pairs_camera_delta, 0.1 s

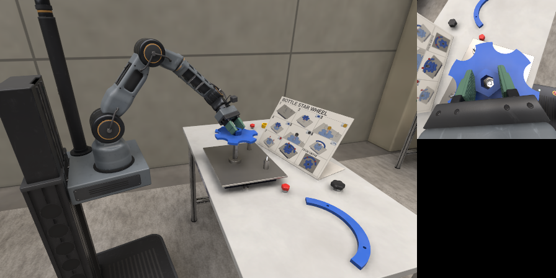R 126 -44 1018, 55 80 -24, -71 30 -63, 44. Base. Camera 607, 0 -91 -42

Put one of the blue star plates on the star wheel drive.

position x=+0 y=+5 z=+2 grip=-10
